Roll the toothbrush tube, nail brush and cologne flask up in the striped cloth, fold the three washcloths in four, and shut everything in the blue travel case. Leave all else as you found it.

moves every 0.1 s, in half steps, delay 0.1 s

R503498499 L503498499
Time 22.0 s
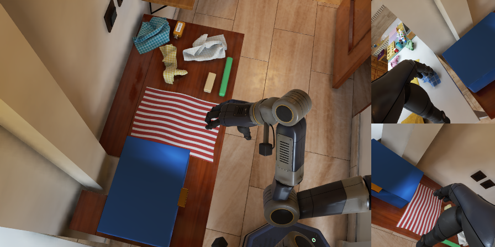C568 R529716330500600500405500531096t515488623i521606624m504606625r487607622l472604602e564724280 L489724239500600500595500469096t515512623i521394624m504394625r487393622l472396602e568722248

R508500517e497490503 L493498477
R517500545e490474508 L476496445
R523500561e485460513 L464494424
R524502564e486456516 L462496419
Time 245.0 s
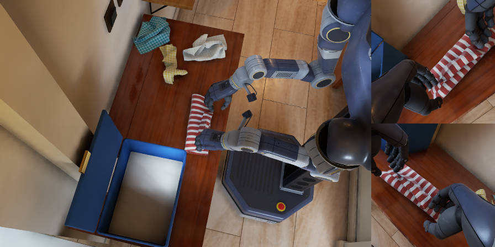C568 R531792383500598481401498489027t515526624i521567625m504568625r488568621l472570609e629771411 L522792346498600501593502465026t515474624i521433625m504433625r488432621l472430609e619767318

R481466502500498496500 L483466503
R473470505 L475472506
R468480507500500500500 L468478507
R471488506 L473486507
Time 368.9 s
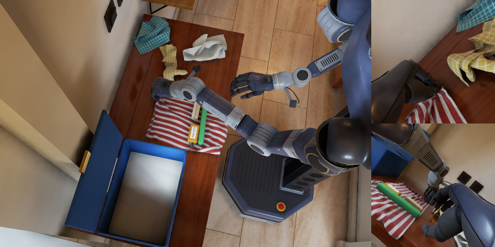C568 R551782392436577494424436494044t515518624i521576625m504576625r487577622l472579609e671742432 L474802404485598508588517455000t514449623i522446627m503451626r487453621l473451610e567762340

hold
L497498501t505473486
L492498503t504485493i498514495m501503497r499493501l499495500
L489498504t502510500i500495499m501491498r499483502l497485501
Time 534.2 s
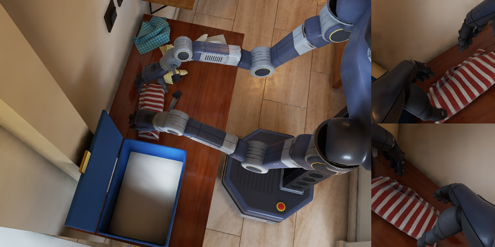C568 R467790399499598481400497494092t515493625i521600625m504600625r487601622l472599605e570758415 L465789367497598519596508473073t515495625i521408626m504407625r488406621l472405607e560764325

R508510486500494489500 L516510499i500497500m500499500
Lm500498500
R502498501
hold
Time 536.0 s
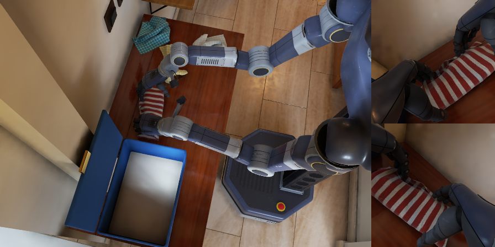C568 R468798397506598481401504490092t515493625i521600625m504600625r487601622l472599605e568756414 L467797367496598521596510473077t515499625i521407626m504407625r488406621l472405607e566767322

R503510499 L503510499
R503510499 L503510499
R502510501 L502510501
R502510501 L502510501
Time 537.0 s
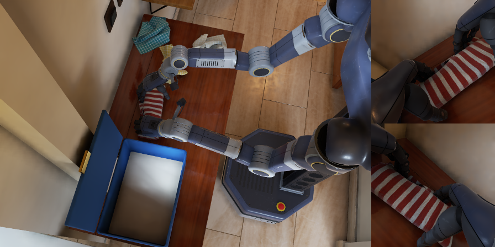C568 R468802397506598481401504490092t515493625i521600625m504600625r487601622l472599605e569757414 L467801367496598521596510473077t515499625i521407626m504407625r488406621l472405607e566767322

R500500500t500504500i500494500m500495500r500495500l500495502 L498498499t500497500i500504500m500505500r500506500l500504502
R498498499l500496502 L496498500i500504500l500503501
R496498498i500495500m500495500r500495500l500499501 L495498502m500505500r500506500l500508502
R496498500t500503499i500494500m500495500r500495500l500495502 L495498502t500497500i500504500m500505500r500506500l500508501
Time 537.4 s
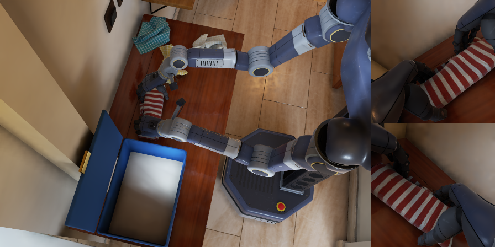C568 R468802397506598481401504490084t515497625i521595625m504596625r487596622l472596607e568756414 L466801367496598521596510473072t515497625i521410626m504411625r488411621l472409608e566767322

R496496500t500504500i500494500m500495500r500495500l500496502 L496498500t500497500m500505500r500506500l500507501
R496496500t500504500i500494500m500495500r500495500l500495502 L497498501t500497500i500504500m500505500r500505500l500504500
R496496498t500505500i500494500m500495500r500495500l500495501 L497498501t500497500i500504500m500505500r500505500l500504500
R496498498t500505500i500494500m500495500r500495500 Lt500496500i500504500m500505500r500505500l500504500
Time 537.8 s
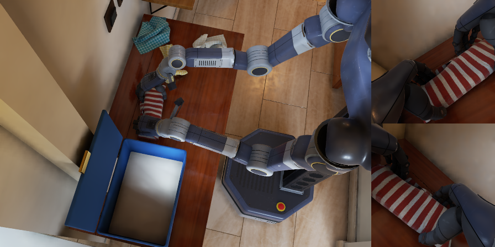C568 R466802397506598481401504490073t515501624i521588625m504590625r487590621l472590609e567755414 L465801367496598521596510473064t515494625i521414626m504417625r488418621l472417609e565766323

Rt500504500i500494500m500495500r500495500l500496500 L500498500i500504500m500505500r500505500l500504500
Rt500505500i500494500m500495500r500495500l500497499 Lt500496500i500504500m500505500r500505500l500504500
Rm500495500r500495500l500497500 Lt500496500i500505500m500505500r500504500l500504500
Rm500495500r500495500l500496500 Lt500496500m500505500r500504500l500504500
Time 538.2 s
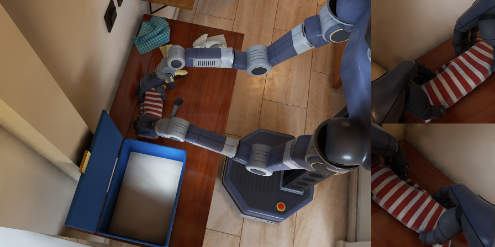C568 R466802397506598481401504490066t515503624i521585625m504584625r488584621l473583609e566755414 L464801367496598521596510473056t515491625i521419626m504423625r488424621l472423609e564766323

Rt500501500i500499500m500495500r500495500l500495500 Lt500495500i500505500m500505500r500504500l500504500
Rm500495500r500495500 Li500505500m500506500r500504500l500504500
Rr500495500l500496500 Li500506500r500504500l500505500
Rm500495500r500495500l500495500 Lt500500499i500506499m500507499r500504500l500505500
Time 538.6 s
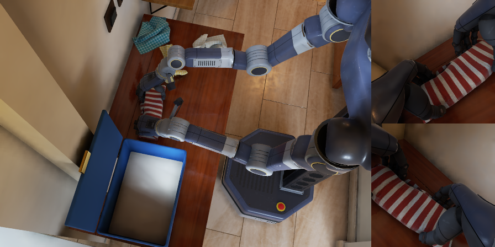C568 R465802397506598481401504490066t515502624i521584625m504581625r488579622l473578609e566755414 L464801367496598521596510473053t515492625i521423626m504426626r488428621l472428609e564766323

Rm500495500r500495500 Lt500499500i500507500m500507499r500505500l500505500
Rm500495499r500495500l500495500 Lm500507499r500505500l500505500
Rm500494499r500495500l500495500 Li500506500m500507499r500505500l500506500
Rt500503500r500495500l500495500 Lt499497500i500508499m500507499r500505500l500506500
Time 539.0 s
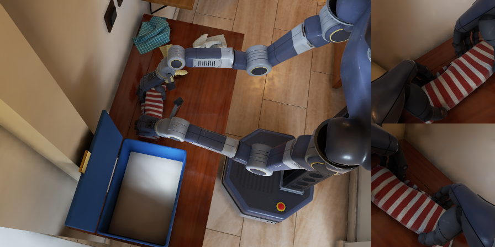C568 R466802397506598481401504490066t516500624i521584625m504579626r487576622l472572609e566755414 L464801367496598521596510473053t516496624i521427626m504430626r488433622l472434609e564766323

Rr500494500l500495500 Lt499497500i500508499m500507499r500505500l500506500
Rt499507501i500498500m500499500r500500499l500507500 Li500508499m500502499r500506500l500506500
Rt499517501i500493500m500497499 Lt500490501i500505499m500503499r500503500l500498500
Rt500526499i500489499m500494498 Lt500480500i500509498m500505498
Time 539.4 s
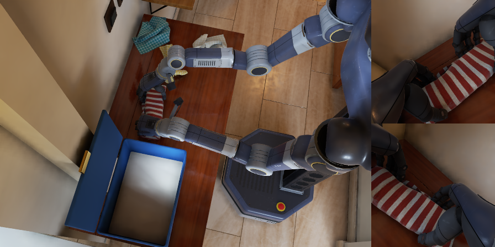C568 R466802397506598481401504490066t516500624i521583625m505578626r487575622l472572610e566755414 L464801367496598521596510473053t516499624i521430626m504433626r487436622l472442610e564766323

Rt501528498i500489499r500497499 Lt500471498i500514496m500507497
Rr500497500 Lt500470497m500508497
Rt500527498m500491498 Li499515496
Ri500488499l500499500 Lt499471497i499516496m501510497r500506498l500501500
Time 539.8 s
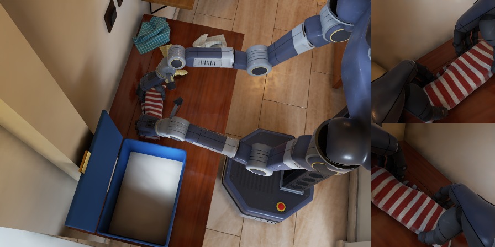C568 R465801397505598481401503490064t517502624i521582625m505580625r487577622l472577609e566755414 L464800367495598521596510473050t518495624i521429626m504433626r487436623l472437610e564766323

hold
hold
Li500516496r501505498
hold
hold
hold
Lr500504499
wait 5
R503496499 L502498501
R503490499 L502490501
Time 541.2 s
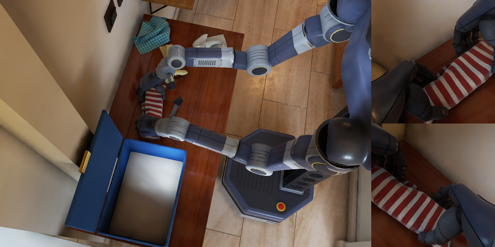C568 R466801397505598481401504490064t517502624i521582625m505580625r487577622l472576609e566755414 L464800367496598521596510473049t518496624i521430626m504433626r487437622l472438609e564766323

R500484500 L502484501
R503480499 L503480499i499516496
R503478499 L504480500
R503480499 L503480499r501505498
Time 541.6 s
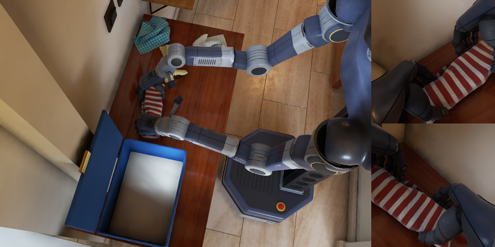C568 R465798397505598481401503490064t517502624i521582625m505580625r487577622l472576609e566755414 L464797367496598521596510473049t518496624i521430626m504433626r487437622l472438609e564766323

R502480501 L502482501l500501500
R502480501 L502482501
R502482501 L502482501i500516496r500504499
R502482501 L502484501
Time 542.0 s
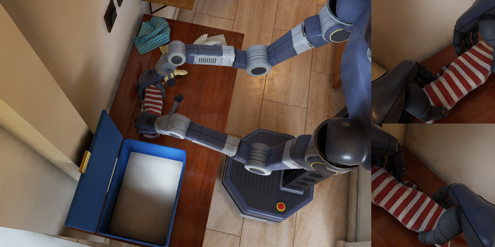C568 R465794397505598481401503490064t517502624i521582625m504580625r487577622l472576609e566755414 L465794367495598521596510473049t518496624i521430626m504433626r487437622l472439609e563766323

L503490499
R503494499
Lm500510497
hold
hold
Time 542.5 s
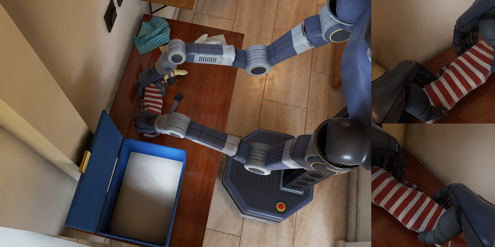C568 R466793397505598481401503490063t517502624i521582625m504580625r487577622l472576609e565754414 L464792367495598521596510473049t518496624i521430626m504433626r487437622l472439609e563766324

hold
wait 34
R509480500499502497500 L507480499500502500500
R516462499499504497500 L512462497500504500500
R520456496501506498500 L514456498500506500500
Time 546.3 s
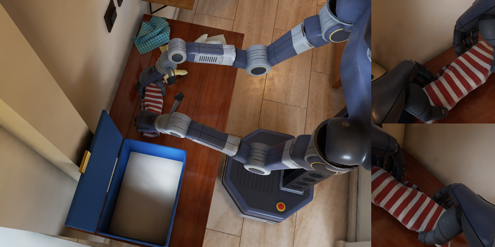C568 R466790397505598481400504491064t517502624i521582625m504580625r487577622l472576609e566754414 L465789367495598521596510473049t518496624i521430626m504433626r487437622l472439609e563766324

R520458496 L515458496501506498500
R517458497501504498500 L515458496501506498500
R517458497499504497500 L512458497
R519458498499504497500 L512458497500504500500t498470497
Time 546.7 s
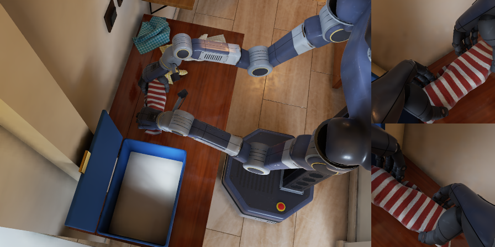C568 R470781396505598481400504495063t516502624i521582625m505580625r487577622l472576609e567756413 L468780366497598521595510469049t519496624i521430626m504434626r487437622l472439609e562765324

R519456498501506498500 L514458498500506500500
R520456496 L514458498498506499500
R518458495498504499500 L515456496498506499500
R517458497498506499500 L515458496500506500500
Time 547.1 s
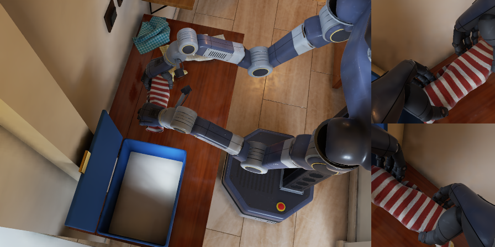C568 R474772395504598481400504498063t516502624i521582625m504580625r487577622l472576609e567756413 L471771366497598521593510466049t519496624i521430626m504434626r487437622l472439609e560764324

R519458498501504498500 L514458498501506498500
R519456498501504498500 L514458498
R517456497501504498500 L514458498500504500500
R518458495499504497500 L514458498500506500500
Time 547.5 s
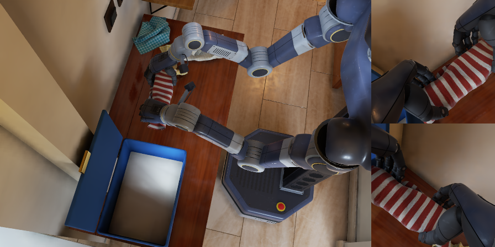C568 R478763394503598481400504502063t516502624i521582625m505580625r487577622l472576609e566755412 L473762365498598521592510463049t518496624i521430626m504434626r487437622l472439609e557762325

R518460495499504497500 L514462498500506500500
R512474497 L510476498
hold
hold
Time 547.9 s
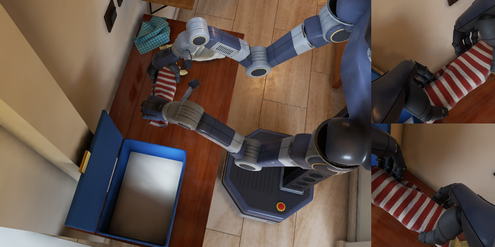C568 R480756394503598481400504504064t516502624i521582625m504580625r487577622l472576609e565754412 L475756365498598522591510460049t519496624i521430626m504434626r487437622l472439609e554761326

hold
hold
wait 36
B500505500
B500514500
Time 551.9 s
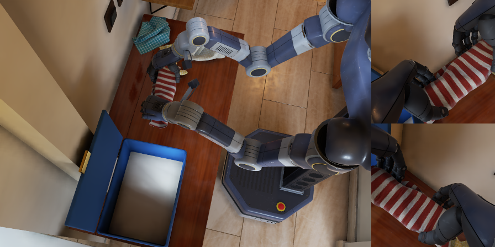C568 R480756394503598481400504504064t516502624i521582625m504580625r487577622l472576609e565754412 L475756365498598522591510460049t519496624i521430626m504434626r487437622l472439609e554761326

B500525500
B500535500
B500544500
B500551500
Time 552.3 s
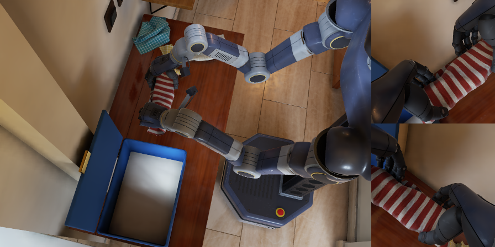C568 R478756385503598480400504504064t516502624i521582625m504580625r487577622l472576609e562754402 L473756356498598521591510460049t519496624i521430626m504434626r487437622l472439609e552761316

B500556500
B500560500
B500562500
L503498499 B500562500
